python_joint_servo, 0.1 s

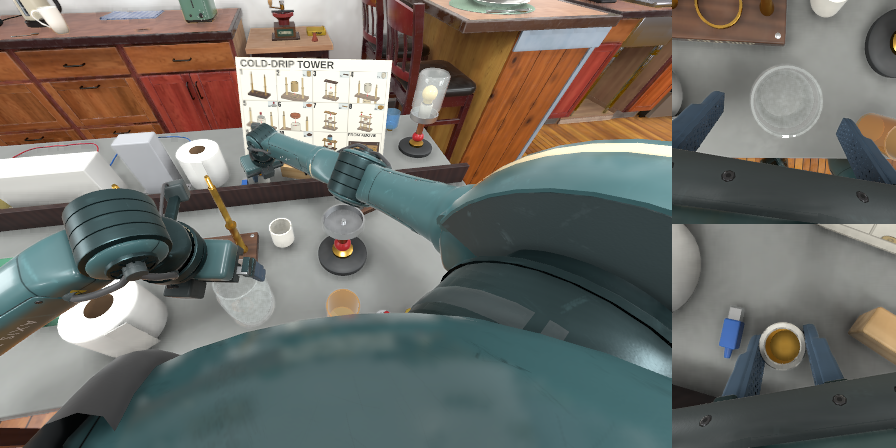R joints 63 12 -49 29 -141 53 19, 728 -247 32, 51 -4 -86, -8 -100 -1, 37. L joints 67 17 -73 122 -122 99 55, 361 -25 176, 26 -20 -94, -63 -78 -1, 110. Torso joints 497. Base. Head -38 50. Camera 90 -47 541, 51 -39 -77, -61 -79 0
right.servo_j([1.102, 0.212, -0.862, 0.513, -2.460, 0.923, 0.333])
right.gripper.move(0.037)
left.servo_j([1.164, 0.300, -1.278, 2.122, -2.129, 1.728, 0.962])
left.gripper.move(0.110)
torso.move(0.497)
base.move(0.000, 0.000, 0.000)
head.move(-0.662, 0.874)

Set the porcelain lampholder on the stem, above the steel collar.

right.servo_j([1.086, 0.256, -0.867, 0.624, -2.469, 0.981, 0.376])
right.gripper.move(0.027)
left.servo_j([1.164, 0.299, -1.279, 2.123, -2.130, 1.729, 0.963])
head.move(-0.660, 0.873)
